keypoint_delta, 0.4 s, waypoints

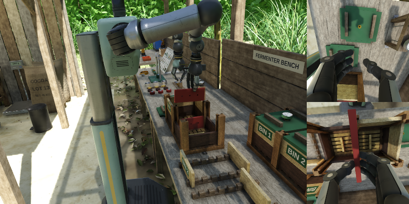R 193 407 1163, -7 100 4, -15 -5 99, 7, tips 0 -15 144, 23 11 147, 0 11 147, -23 11 146. L 159 472 1610, 0 100 1, 99 0 16, 24, tips 0 22 145, 23 -20 147, 0 -20 147, -23 -20 147. Base. Camera 690, -3 38 93, 100 8 0

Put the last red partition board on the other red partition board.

R507506502497500511499500497t500530483i500482491m500482492r500484492 L500500501496500498504500499t500500500i500499500m500499500r500499500 B500500500
